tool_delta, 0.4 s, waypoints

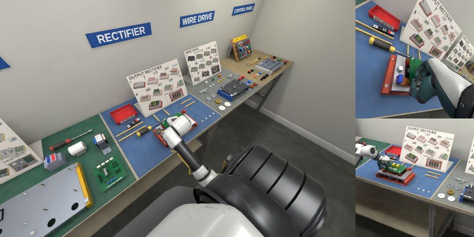R -35 616 453, -2 100 8, -32 -8 94, 6, tips 18 32 106, 18 62 108, 6 43 74, -10 40 66, -22 39 59. Base. Head -39 48. Camera 698, 0 75 67, 100 0 0

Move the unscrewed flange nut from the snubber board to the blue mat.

R500500499499500499498t500502500i500497500m500500500r500500499l500500500 B500500500
